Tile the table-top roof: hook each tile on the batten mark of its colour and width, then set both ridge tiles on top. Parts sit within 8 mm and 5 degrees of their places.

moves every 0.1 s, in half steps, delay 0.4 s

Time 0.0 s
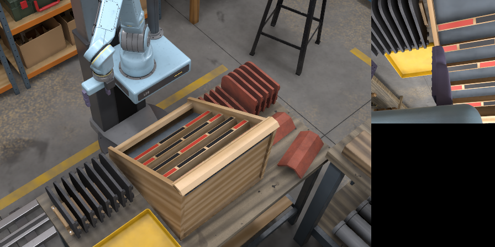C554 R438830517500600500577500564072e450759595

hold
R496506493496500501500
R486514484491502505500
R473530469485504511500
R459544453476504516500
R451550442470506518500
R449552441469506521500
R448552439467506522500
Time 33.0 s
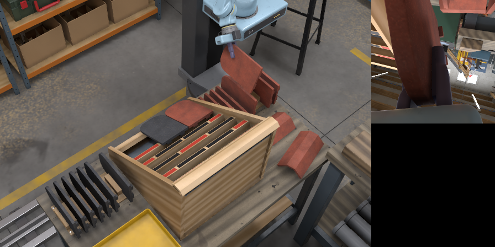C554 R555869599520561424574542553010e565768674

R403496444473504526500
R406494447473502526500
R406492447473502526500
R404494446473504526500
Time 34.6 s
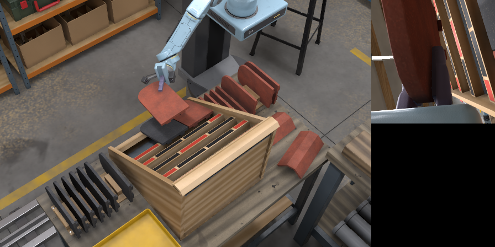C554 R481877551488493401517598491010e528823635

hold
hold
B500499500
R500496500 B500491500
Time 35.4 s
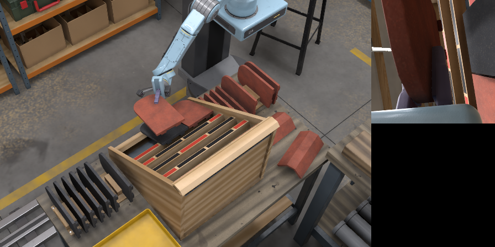C554 R478885547488487402513598486010e526831634

R500496500496500499500 B500450501
B499458500
B499471500
B500488500
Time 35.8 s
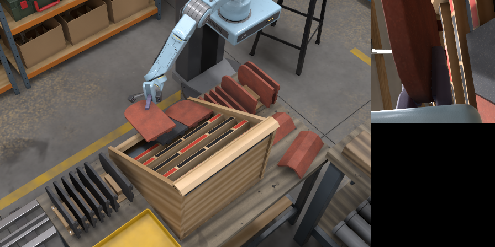C554 R465885536488487402513598486010e510831621

hold
hold
hold
hold
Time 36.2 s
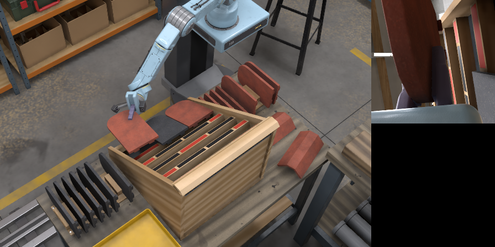C554 R452885526488487402513598485010e500832613

hold
R504514499496496501500
R508534497496494501500
R511558494496492501500
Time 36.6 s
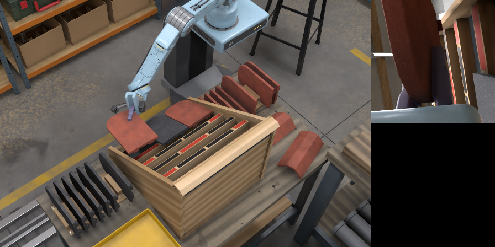C554 R453885526488487402513598485010e500832613

R515566493497492503500
R509558495497494503500
R509556497
R503540503
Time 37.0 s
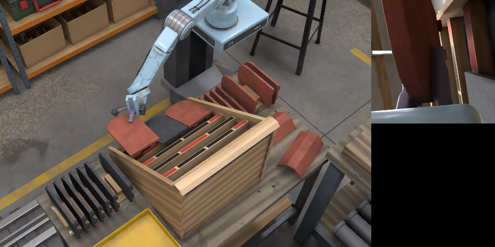C554 R454890525492486401513598485010e499835612

R500530506513496500500
R500522506
hold
hold
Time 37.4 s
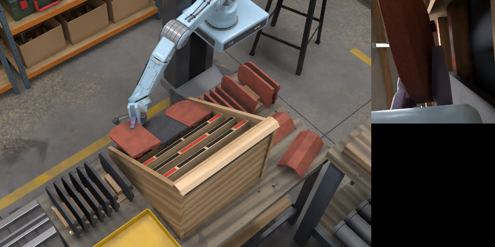C554 R455900524494479402512597478015e496848612

hold
R499500503504500501509
hold
hold
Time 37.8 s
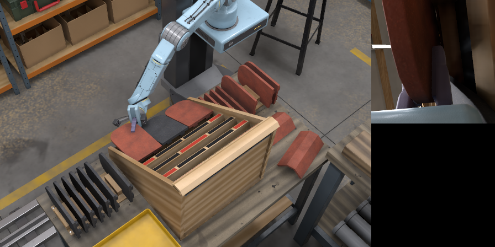C554 R455903525495483402512598482010e496850612

hold
R499500503
R493510511505500503500
R484522520511500507500
